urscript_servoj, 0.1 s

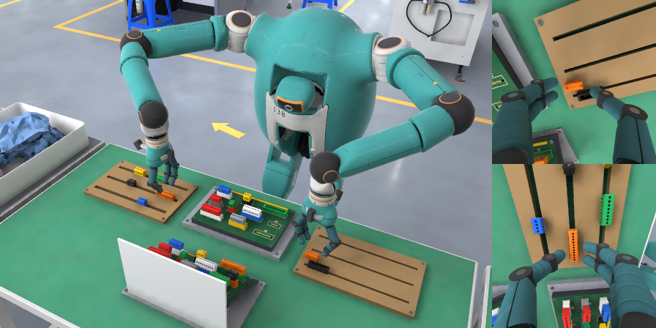R joints 81 66 -77 98 89 -78 -130, 474 -259 60, -5 0 -100, -100 0 5, 26, tips 0 -22 145, 12 21 146, -12 21 147. L joints 92 59 -89 95 -88 71 125, 497 206 57, 0 0 -100, 34 94 0, 48, tips 0 33 145, 12 -32 147, -12 -32 146. Torso joints 467. Base. Camera 1302 400 880, -73 -35 -58, -44 90 2
servoj([1.4192, 1.1596, -1.3377, 1.7189, 1.5597, -1.3667, -2.2742]) # right
rq_move(203) # right
set_thumb([0.000, -0.022, 0.145]) # right
set_index([0.012, 0.021, 0.146]) # right
set_middle([-0.012, 0.021, 0.147]) # right
servoj([1.6060, 1.0341, -1.5579, 1.6583, -1.5370, 1.2395, 2.1832]) # left
rq_move(157) # left
set_thumb([0.000, 0.033, 0.145]) # left
set_index([0.012, -0.032, 0.147]) # left
set_middle([-0.012, -0.032, 0.146]) # left
set_torso([0.467])
set_base([0.000, 0.000, 0.0000])

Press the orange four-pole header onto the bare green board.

servoj([1.6051, 1.0332, -1.5582, 1.6594, -1.5392, 1.2379, 2.1853]) # left
